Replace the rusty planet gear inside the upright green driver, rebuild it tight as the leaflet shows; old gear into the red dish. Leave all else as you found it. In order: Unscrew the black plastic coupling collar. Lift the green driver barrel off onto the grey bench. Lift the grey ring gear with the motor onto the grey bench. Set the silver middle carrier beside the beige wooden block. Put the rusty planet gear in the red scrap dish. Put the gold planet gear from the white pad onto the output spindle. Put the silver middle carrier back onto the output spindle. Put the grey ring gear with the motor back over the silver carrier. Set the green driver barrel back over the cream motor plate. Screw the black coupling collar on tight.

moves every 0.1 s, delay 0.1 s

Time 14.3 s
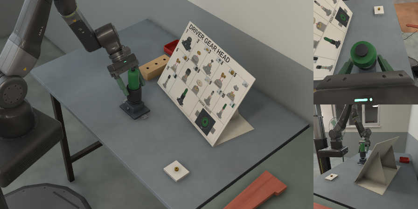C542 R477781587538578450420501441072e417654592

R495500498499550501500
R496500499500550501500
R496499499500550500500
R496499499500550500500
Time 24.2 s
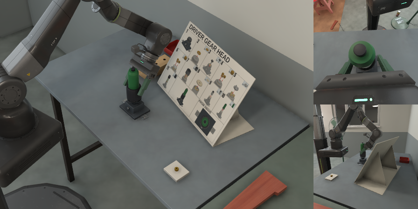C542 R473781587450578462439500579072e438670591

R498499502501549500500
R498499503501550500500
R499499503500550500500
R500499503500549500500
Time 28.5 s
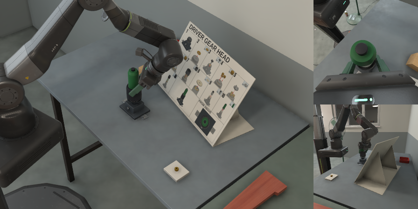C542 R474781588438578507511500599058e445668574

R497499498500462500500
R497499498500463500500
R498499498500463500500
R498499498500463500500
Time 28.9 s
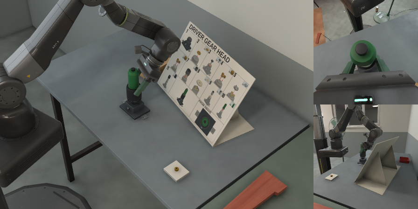C542 R474781588444578473457500590058e442670585

R499499498500463500500
R499499498500463500500
R499499498500462500500
R500499498499462500500
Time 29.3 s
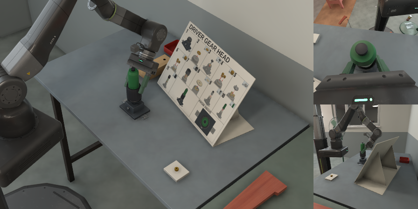C542 R474781587470578445412500547058e433667595

R500499499499463500500
R500499499499463500500
R500499499500463500500
R501499499500463500500
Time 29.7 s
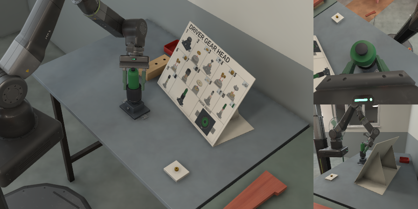C542 R475781587500578437400500500058e426663597

R501499500500463499500
R501499500500463499500
R501499500500463500500
R501499501500463500500
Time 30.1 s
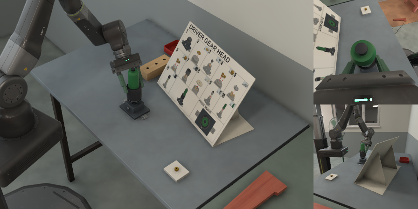C542 R476781587533578446415500448058e419657595

R501499501500464500500
R501499501500466500500
R500499501500470501500
R499499501500477501500
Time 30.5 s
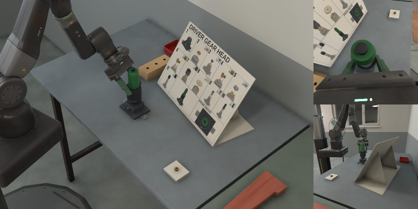C542 R477781587556577470452500412058e417651586

R499499501500486501500
R499499500500494501500
hold
hold
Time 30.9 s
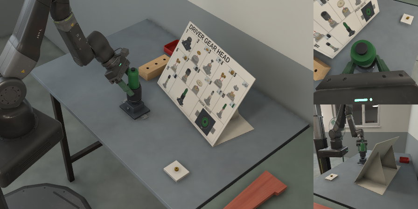C542 R477781588560577480468500405058e419650579

R499499500500500500500
hold
hold
hold
R499499500500500500514
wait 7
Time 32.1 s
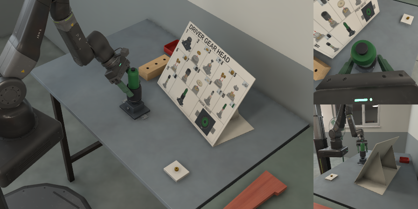C542 R477780588560577480468500405072e419649579

hold
R499500499500503500500
R499500499500509500500
R499499500500518500500
R500498499500527500500
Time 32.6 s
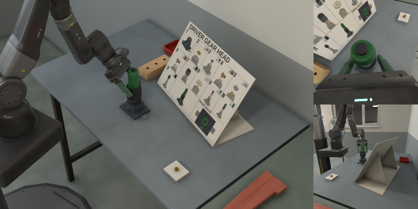C542 R477780588557578472455500410072e418650584

R499499498500534500500
R498500497500541500500
R496500498499547500500
R495500499499550501500
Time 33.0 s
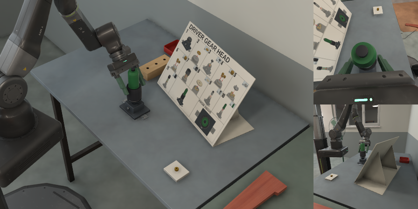C542 R476780587532578446413501450072e418656594

R495500499500550501500
R495499498500550500500
R496499499500550500500
R497499500500550500500
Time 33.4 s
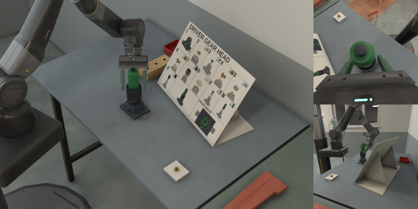C542 R474781587487578439402500522072e428664596

R497499500500550501500
R496499501500550501500
R497499501500550500500
R498499502500550500500
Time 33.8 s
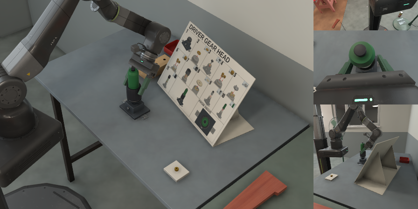C542 R473781588449578465443500582072e440670589

R498499502500550501500
R498499502500549501500
R499499502501549500500
R499499503501550500500
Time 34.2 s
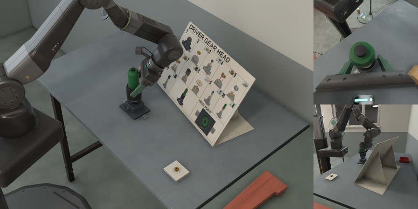C542 R473781589437578503504500600072e444669579

R500499503500550500500
R501499502500549500500
R501499501500549499500
R501499501500549499500
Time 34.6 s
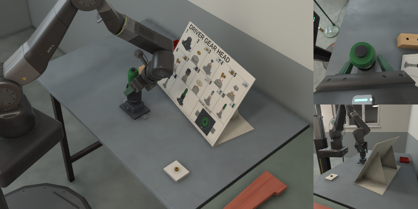C542 R474781590455578545571500570072e442662565

R502498501500549500500
R502498500501549500500
R502499499500548499500
R501499499500544499500
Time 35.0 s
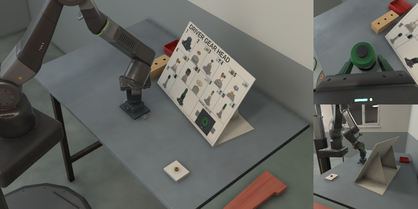C542 R475781590503578563600500495072e430651556

R501499499500538500500
R500500499500527500500
R500500499500516500500
hold
